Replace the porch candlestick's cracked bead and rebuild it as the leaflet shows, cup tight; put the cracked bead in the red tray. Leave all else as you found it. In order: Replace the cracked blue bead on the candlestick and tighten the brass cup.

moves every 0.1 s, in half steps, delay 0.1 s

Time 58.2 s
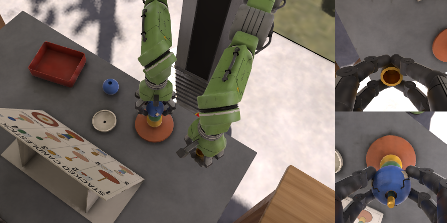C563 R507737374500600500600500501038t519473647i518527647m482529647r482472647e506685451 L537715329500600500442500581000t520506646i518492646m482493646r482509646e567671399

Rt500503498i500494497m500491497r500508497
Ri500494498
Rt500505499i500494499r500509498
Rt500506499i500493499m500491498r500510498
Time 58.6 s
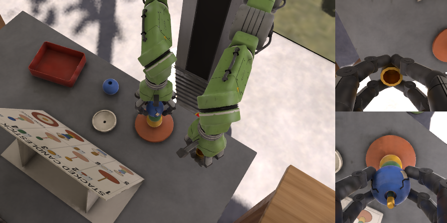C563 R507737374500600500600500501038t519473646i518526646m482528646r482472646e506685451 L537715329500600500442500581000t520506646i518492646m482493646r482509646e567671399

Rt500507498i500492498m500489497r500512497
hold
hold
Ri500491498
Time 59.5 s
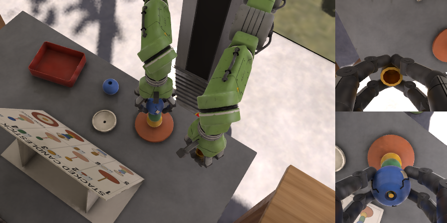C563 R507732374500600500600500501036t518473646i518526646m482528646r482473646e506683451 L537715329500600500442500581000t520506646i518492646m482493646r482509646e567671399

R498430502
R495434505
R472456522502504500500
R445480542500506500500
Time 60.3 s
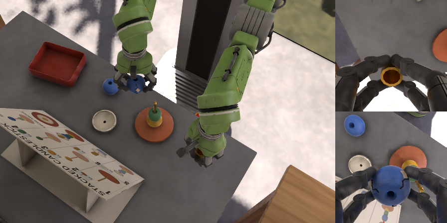C563 R491719386501600499600499494036t518473646i518526646m482527646r482473646e501678459 L537715329500600500442500581000t520506646i518492646m482493646r482509646e567671399

R413534563502510502500
R413534565500510502500
R413534565500510502500
R413534565502512500500
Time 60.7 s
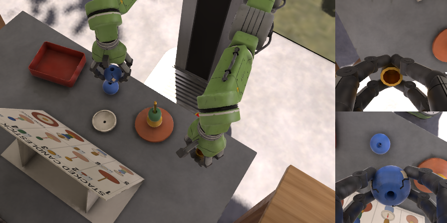C563 R472726398500600499599499486036t518473646i518526646m482527646r482473646e495684469 L537715329500600500442500581000t520506646i518492646m482493646r482509646e567671399

R415534562502512500500e478510531 Le497498496
R415534562500510502500e479510529
R415532562500510502500e481512524
R415532564500510502500e478512523
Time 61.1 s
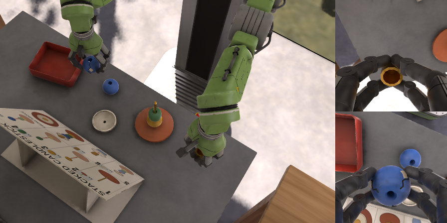C563 R454733411501600499598499479036t518473646i518526646m482527646r482473646e491687477 L537715329500600500442500581000t520506646i518492646m482493646r482509646e567671399

R415532562500510502500
R415532562500512502500
R415530562500512502500
R418530560500510502500
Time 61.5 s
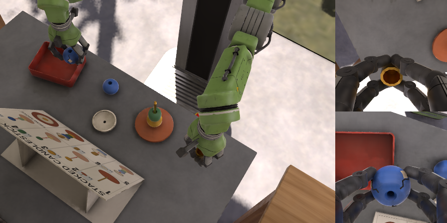C563 R436740424501600499596499471036t518473646i518526646m482527646r482473646e486690482 L537715329500600500442500581000t520506646i518492646m482493646r482509646e567671399

R431526551500508502500
R449520539500506502500
R472510522
hold
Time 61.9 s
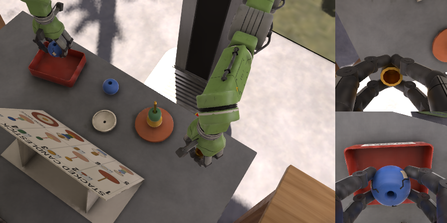C563 R422745434501600499594499466036t518473646i518526646m482527646r482473646e481692484 L537715329500600500442501581000t520506646i518492646m482493646r482509646e567672399

R502500502
hold
R502500502
hold
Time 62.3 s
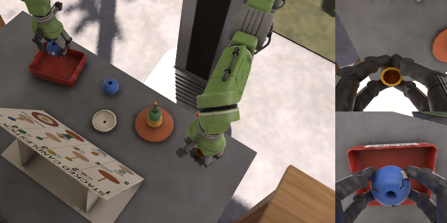C563 R422745434500600500594500466036t518473646i518526646m482527646r482473646e481693484 L537715329500600500442500581000t520506646i518492646m482493646r482509646e567672399

hold
R502500500
hold
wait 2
R504512497
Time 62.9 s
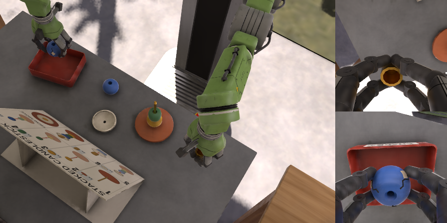C563 R422745434500600500594500466036t518473646i518526646m482527646r482473646e481693484 L537715329500600500442501581000t520506646i518492646m482493646r482509646e567671399

R503528493
R502536491
R501538496
R502540500
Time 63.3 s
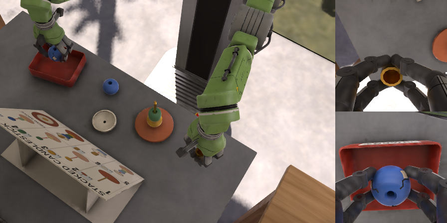C563 R422751432500600500594500466036t518473646i518526646m482527646r482473646e480695483 L537715329500600500442501581000t520506646i518492646m482493646r482509646e567672399

R500538502
R500534502
R502532502
R502520502
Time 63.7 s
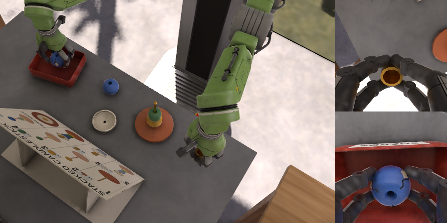C563 R422759432500600500594500466036t518473646i518526646m482527646r482473646e481698483 L537715329500600500442501581000t520506646i518492646m482493646r482509646e567672399

hold
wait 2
R502500502t500505499i500494499m500492498r500509498
Rt500502500i500498500m500497500r500503500
Rt500499500i500501500m500501500r500499500
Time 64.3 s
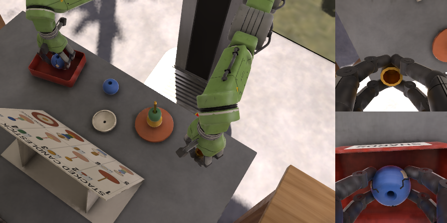C563 R422761432500600500594500466037t518473646i518526646m482528646r482472646e481699483 L537715329500600500442501581000t520506646i518492646m482493646r482509646e567671399

R500500502t500498500i500501500m500501500r500499500
Rt500498500i500502500m500502500r500498500
Rt500498500i500502500m500502500r500498500
Rt500495500i500506500m500505500r500495500
Rt500495500i500506500m500505500r500495500
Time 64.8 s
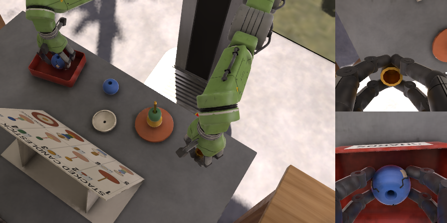C563 R422761432500600500594500466042t519471646i518528646m482530646r482470646e481699483 L537715329500600500442501581000t520506646i518492646m482493646r482509646e567671399

hold
Rt500498500i500503500
hold
hold
R502492502
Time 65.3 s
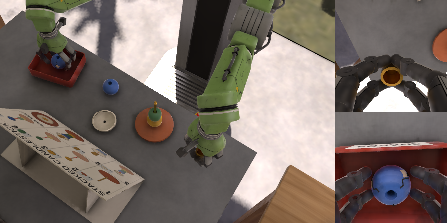C563 R422761432500600500594500466053t519466646i518534646m482535646r482465646e481699483 L537715329500600500442501581000t520506646i518492646m482493646r482509646e567672399

R502480502
R500468502
R506460501t500497500i500503500m500503500r500497500
R528460488500496500500i500504500
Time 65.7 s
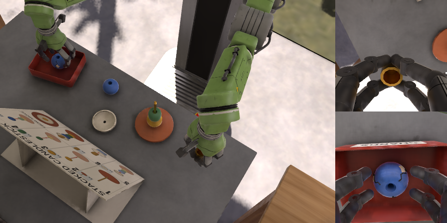C563 R422756432500600499594500466053t519465646i518534646m482535646r482465646e481698484 L537715329500600500442501581000t520506646i518492646m482493646r482509646e567671399

R554466475500488498500t500497500
R572480465502484498500
R583494458502482500500
R585500458500482500500
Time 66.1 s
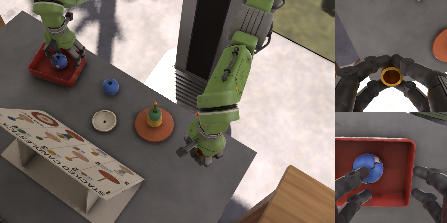C563 R434749426500600500597500474059t519462646i518538646m482537646r482463646e485696483 L537715329500600500442501581000t520506646i518492646m482493646r482509646e567671399

R585500458500480498500
R585500458500480498500
R585500458500480498500
R584502460500482498500
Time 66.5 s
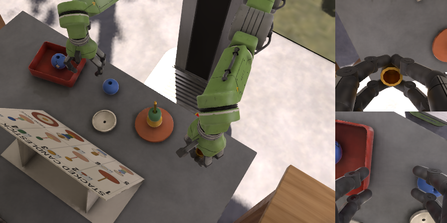C563 R452749417500600500599500488060t519462646i518538646m482537646r482463646e491697483 L537715329500600500442501581000t520506646i518492646m482493646r482509646e567671399

R578500463498484498500
R565500470498486498500
R549502478500490500500
R526502488500494500500
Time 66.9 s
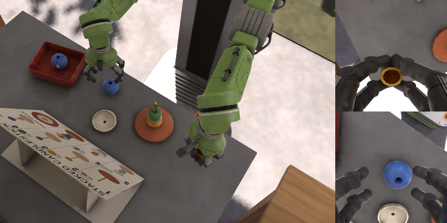C563 R467749409500600500600500499060t519462646i518538646m482538646r482463646e496697481 L537715329500600500442500581000t520506646i518492646m482493646r482509646e567671399

hold
hold
hold
hold
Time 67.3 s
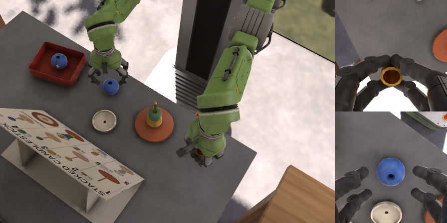C563 R469749408500600500600500501060t519462646i518538646m482538646r482463646e496697480 L537715329500600500442500581000t520506646i518492646m482493646r482509646e567671399

hold
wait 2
R498516502
R498532502
R500542500
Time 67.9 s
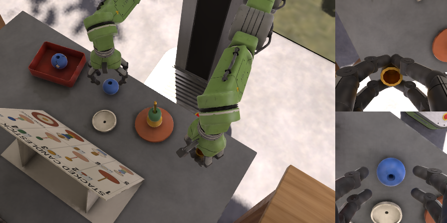C563 R469750408500600500600500501060t519462646i518538646m482538646r482463646e496698480 L537715329500600500442500581000t520506646i518492646m482493646r482509646e567671399

R500544500t500503500i500497500m500497500r500503500
R500542500t500508500i500492500m500492500r500508500
R500536502t500512500i500488500m500488500r500512500
R500522502t500511500i500488500m500488500r500512500
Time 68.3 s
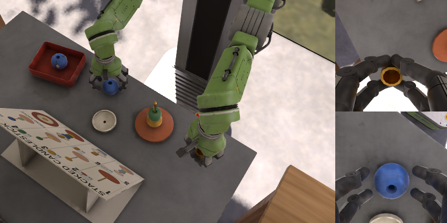C563 R469759408500600500600500501055t519465646i518536646m482535646r482465646e496701480 L537715329500600500442500581000t520506646i518492646m482493646r482509646e567672399

Rt500501500i500499500m500499500r500501500
R500502502t500500499i500498499m500495498r500504498
Rt500504498i500493498m500489497r500509497
Rt500506498i500490497m500488497r500511497
